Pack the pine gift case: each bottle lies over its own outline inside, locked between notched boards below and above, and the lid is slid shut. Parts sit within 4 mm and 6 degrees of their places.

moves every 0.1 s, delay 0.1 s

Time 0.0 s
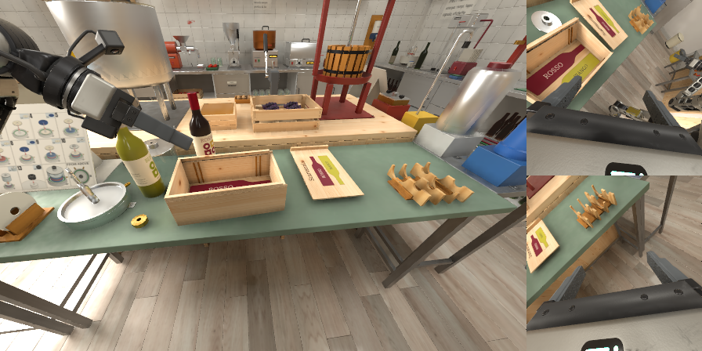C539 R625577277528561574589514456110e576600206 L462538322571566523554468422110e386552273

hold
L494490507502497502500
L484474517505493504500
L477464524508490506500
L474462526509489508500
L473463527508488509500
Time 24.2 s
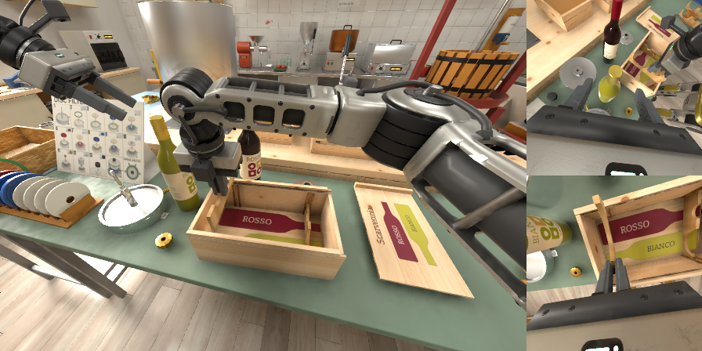C539 R475572322502599515599500485007e545523303 L426532346567571522531500405074e387539279

R500506497
R500505498498500500500
R500507500497500501500
R500509501496500501500
R500511501496500501500
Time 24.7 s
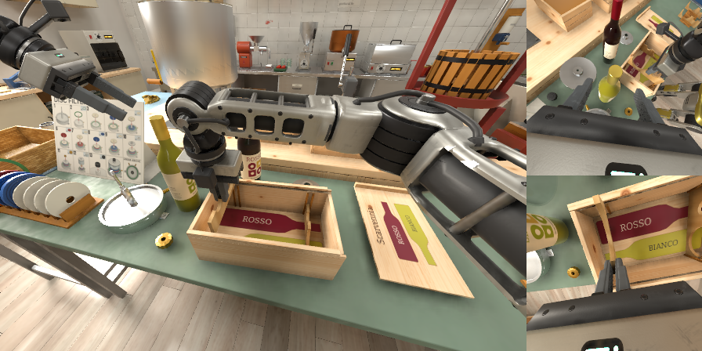C539 R475576321501599512599501485007e545526303 L426532346567571522531500405074e387539278

R500511501497500500500
R500510501497500500500
R500506501
hold
hold
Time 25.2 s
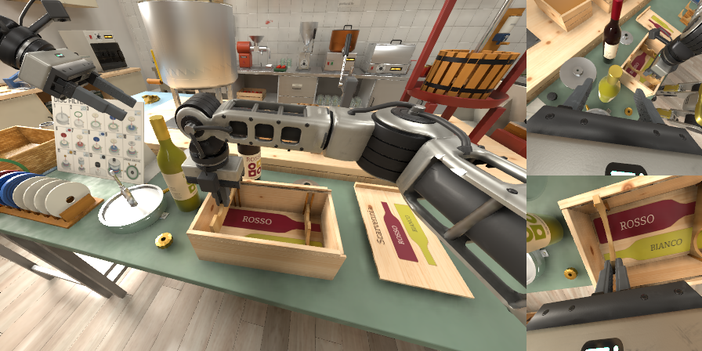C539 R475581322501600507599500485007e545529303 L426532346567571522531500405074e387539278

hold
R501508501
R501517502500499501500
R501527502
R501532501501500500500
R501535501
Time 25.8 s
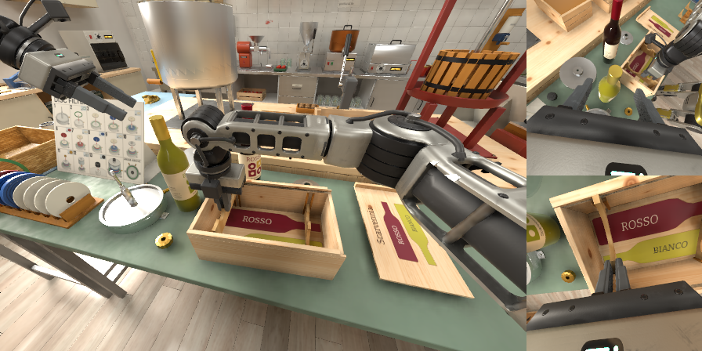C539 R475587322500600507599501486007e546533304 L426532346567571522531500405074e387539279

R501534500
R500524500
R500514500
hold
hold
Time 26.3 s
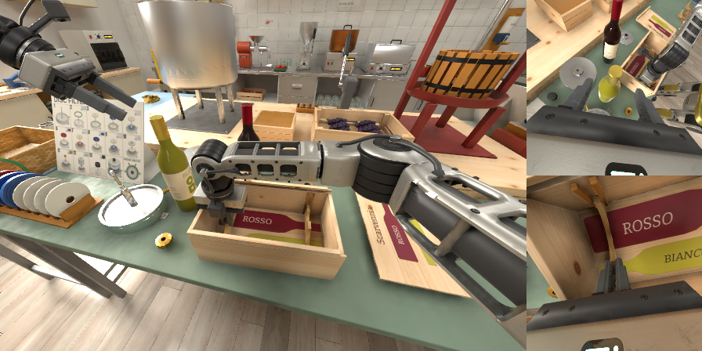C539 R475601322500600507599501486007e545540303 L426532346567571522531500405074e387539279

R500500500
hold
R500500500500500500517
hold
hold
hold
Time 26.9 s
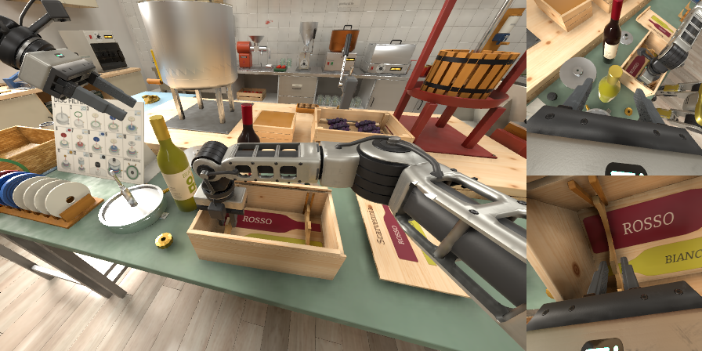C539 R475602322500600508599501486024e545540303 L426532346567571522531500405074e387539279

R500496500 L502502501
R500478500 L511512504
R500458500 L521522507500500499500
R500447501 L524525507
R500450500 L521521506
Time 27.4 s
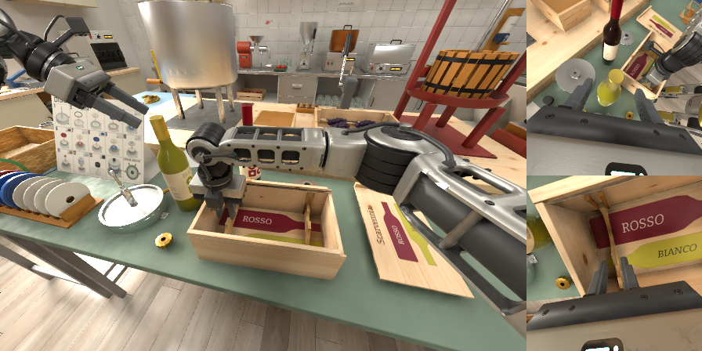C539 R475590322500600508599501486024e546536304 L432538348568570522530500405074e388542279

R500469500 L517517505
R500489500 L514514505
L508509503
hold
hold
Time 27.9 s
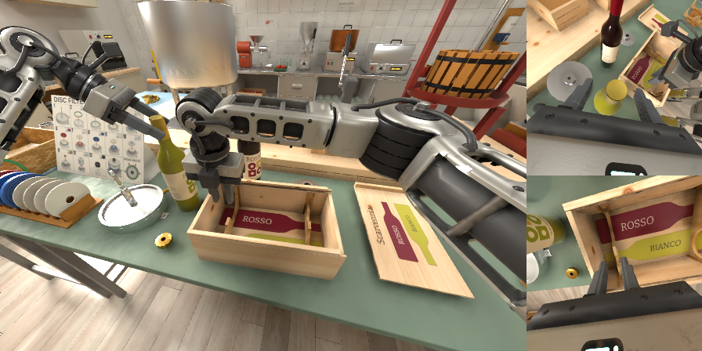C539 R475579323500600507599501486024e546528303 L439546350568570521530500405074e390547279

hold
L499500500500500500460
L500500500500500500460
L500500500500500500460
L500500500500500500465
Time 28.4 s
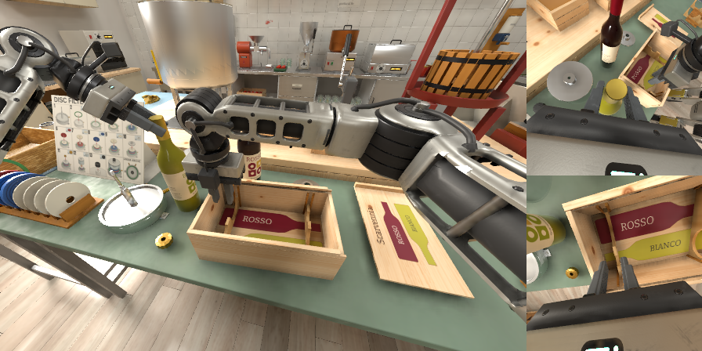C539 R475579323500600507599501486024e546528303 L439546350568570522531500405030e390547279

hold
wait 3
R512490511506489500540 L500488500
R523480521512477501540 L500475500
R528473525515473504540 L502458497501501500500
R527473523516473506540 L504450492502502499500
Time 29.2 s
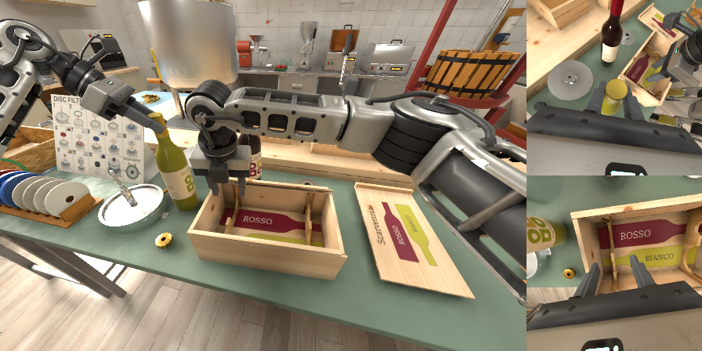C539 R480575327498599516600502502064e552526303 L439542350567572520530499405030e391544281

R527472522517474508500 L504450482502504499500
R527472520517475509500 L507455474501505499500e497477499
R527470516517476511500 L513461467501505499500e492480492
R527469512517477513500 L517466463501505499500
R527468507516478515500 L521471463501505499500e494487493
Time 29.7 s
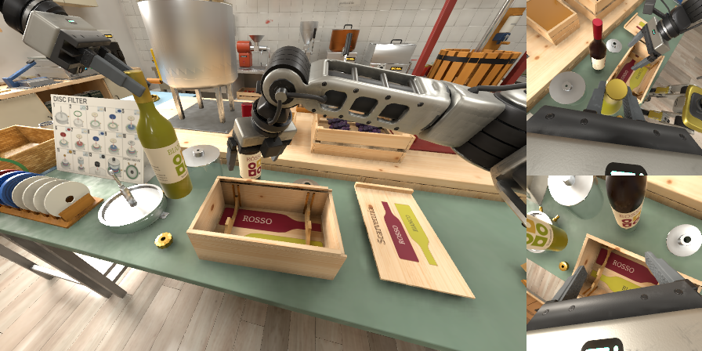C539 R494559338470588538587508549104e579524299 L443520340568571516524499403030e391532283

R528469501516478516500 L524474463501506499500
R526469491516478517500 L529477465501506500500
R524469481515479518500 L533478468501506500500
R519473470514479519500 L538481472501507499500
R514477461514479519500 L541484476501507499500
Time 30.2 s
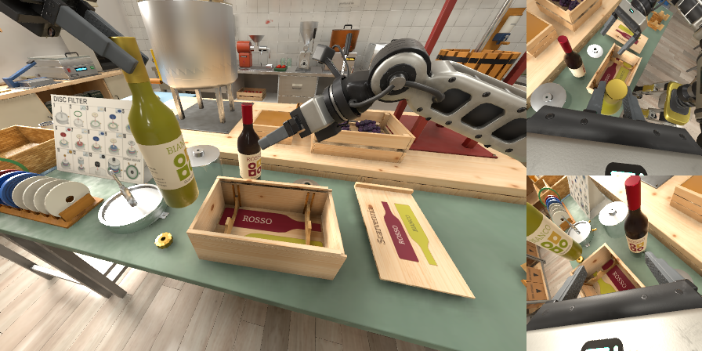C539 R509541335427557539553510584104e611535279 L459507320570571508512499401030e393525284

R508482454514479520500 L544488482501507500500
R504486451513480519500 L545490487500507500500
R501491457510483516500 L547493492500508499500
R498494467507486513500 L547498497501508499500
R497497482 L547503500501508500500
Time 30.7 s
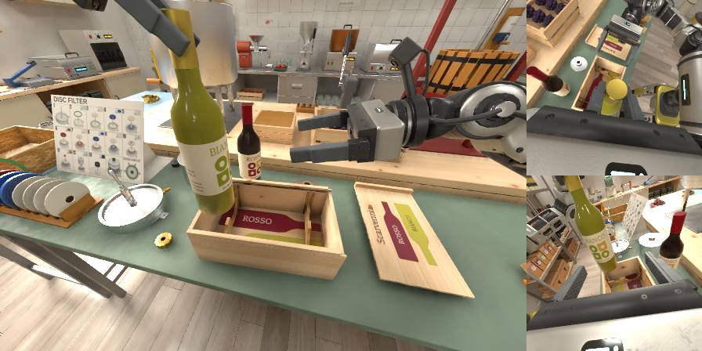C539 R512533313404522519520501598104e621547263 L483503313570571498498499400030e407521294

R499499494501497503500 L544508501500508500500
L534512497500507500500
L521514494500505500500
L508509494500503500500
hold
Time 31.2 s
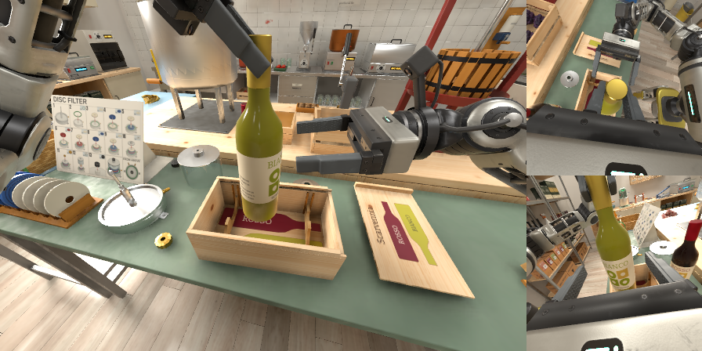C539 R512533310403517515515500599104e620548262 L502510311570571490486500401030e417523299

hold
hold
hold
R485502501
R471504503501500501500
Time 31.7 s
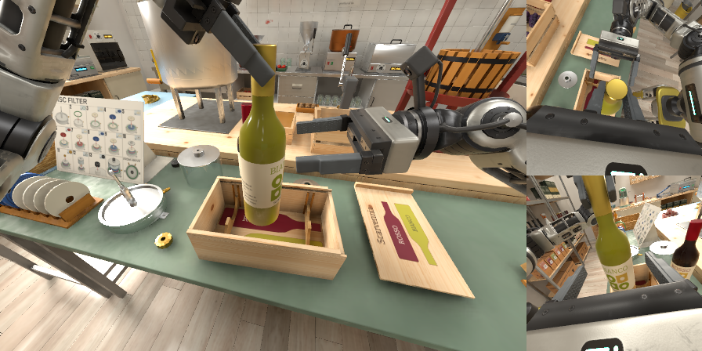C539 R512533310403517515515500599104e621548262 L502510311570571490485500401030e417523299

R470505504e485501524
R477504503e487499519
R480503502e490498516
R482503502e489499515
R489501502e493499509
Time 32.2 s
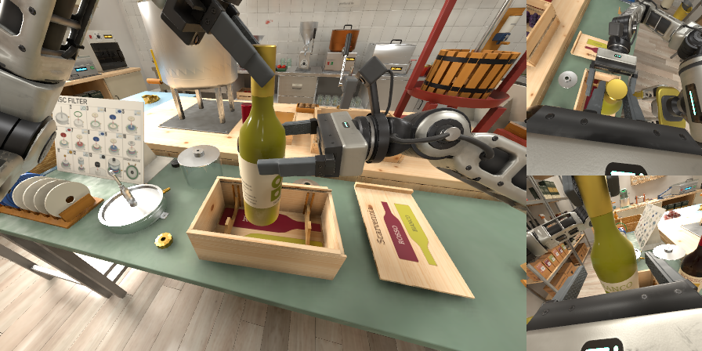C539 R498535312402516515515499599104e612548274 L502510311570571490485500401030e416523299

Re498499503
R500500499
hold
hold
R500499500500500500460
